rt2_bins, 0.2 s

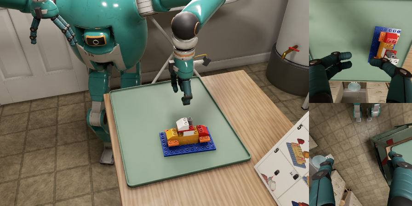R 364 -80 209, 0 0 -100, 0 100 0, 126, tips 0 -75 146, 12 74 147, -12 74 147. L 538 382 116, 0 -1 -100, 95 31 -1, 37, tips 0 28 129, 12 -26 131, -12 -26 131. Base. Camera 1216 383 658, -76 -10 -64, -10 99 -3

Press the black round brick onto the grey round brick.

0 128 128 128 128 128 128 0 128 128 128 128 128 128 128 128 128 97 131 119 128 128 122 196 128 127 128 128 129 128 128 129 128 128 128 128
